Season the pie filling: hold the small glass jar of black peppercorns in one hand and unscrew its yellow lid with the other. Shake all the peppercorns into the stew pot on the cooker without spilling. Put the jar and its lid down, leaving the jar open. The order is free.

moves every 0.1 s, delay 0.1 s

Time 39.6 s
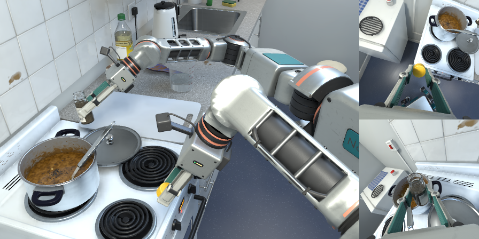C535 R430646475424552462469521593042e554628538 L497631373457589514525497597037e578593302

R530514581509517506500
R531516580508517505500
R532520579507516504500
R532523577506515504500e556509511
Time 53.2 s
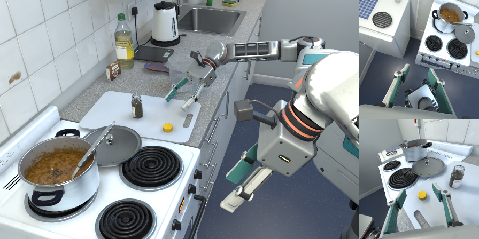C535 R501669526438550439429500571080e622626544 L526616359457589514525497597058e594584280

R502462501504496496500
R501473500503497497500
hold
R500492500
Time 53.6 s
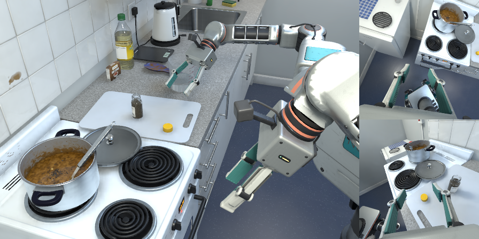C535 R502657527443555439426500568080e620618544 L526616359457589514525497597058e594584280

hold
hold
hold
hold
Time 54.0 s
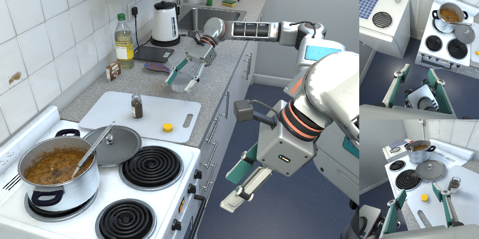C535 R502655527444556439426500567080e620618544 L526616359457589514525497597058e594584280

hold
hold
hold
hold
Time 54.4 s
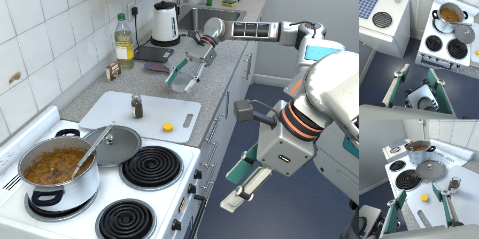C535 R502655527444555439426500567080e620618544 L526616359457589514525497597058e594584280

hold
hold
hold
hold
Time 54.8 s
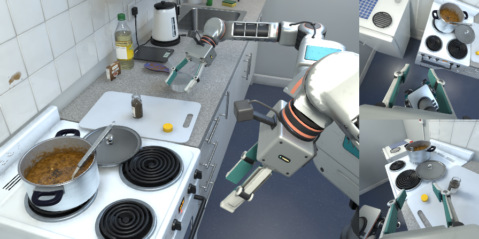C535 R502655527444555439426500567080e620618544 L526616359457589514525497597058e594584280

hold
hold
hold
hold
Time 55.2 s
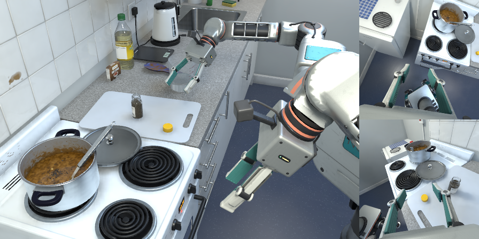C535 R502655527444555439426500567080e620618544 L526616359457589514525497597058e594584280

done
